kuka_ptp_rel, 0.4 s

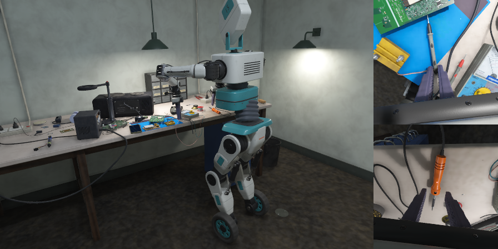R joints 101 47 -124 128 -123 72 -69, 425 -227 78, 36 -14 -92, 37 93 0, 46. L joints 90 26 -114 85 96 -66 -88, 483 128 24, -5 -4 -100, 57 -82 0, 12. Torso joints 347. Base. Camera -920 1299 566, 71 -63 -31, -67 -74 -4

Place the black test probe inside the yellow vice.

R: PTP_REL {A1 -0.14, A2 -0.07, A3 -0.06, A4 -0.04, A5 -0.17, A6 -0.03, A7 0.12}
L: PTP_REL {A1 4.61, A2 3.33, A3 -0.10, A4 5.28, A5 2.14, A6 -1.13, A7 9.49}
L: GRIP(0.0)
SET_torso({t1 1.1})
